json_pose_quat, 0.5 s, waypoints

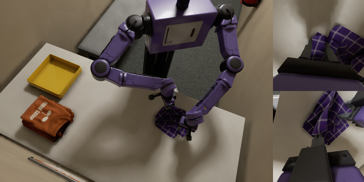R 409 -114 90, 14 15 -98, 99 8 15, 2. L 542 -41 17, -1 -2 -100, -57 -82 2, 41. Base. Camera 812 -414 1093, -47 12 -87, 21 98 2
{"right": {"position": [0.409, -0.114, 0.090], "rotation": [0.002, 0.672, 0.733, 0.103], "gripper": 0.002}, "left": {"position": [0.542, -0.041, 0.017], "rotation": [0.011, 0.954, -0.299, -0.004], "gripper": 0.041}, "base": [0.000, 0.000, 0.000]}

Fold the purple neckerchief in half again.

{"right": {"gripper": 0.005}, "left": {"position": [0.542, -0.042, 0.014], "rotation": [0.011, 0.954, -0.299, -0.003]}}
